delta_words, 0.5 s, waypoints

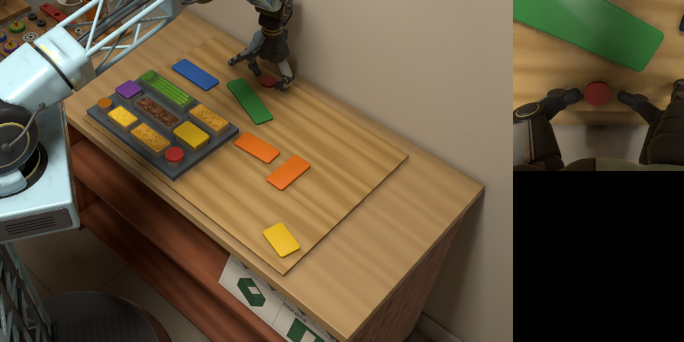R 57 1220 1430, -2 100 2, -73 -3 68, 60, tips 0 -41 163, 30 124 158, 0 42 166, -30 124 157. Base. Camera 1243, 1 75 66, 100 -2 0

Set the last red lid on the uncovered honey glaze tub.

R down 7 near 1 close 27t500513495i500501499m500484494r500500499 B500500500
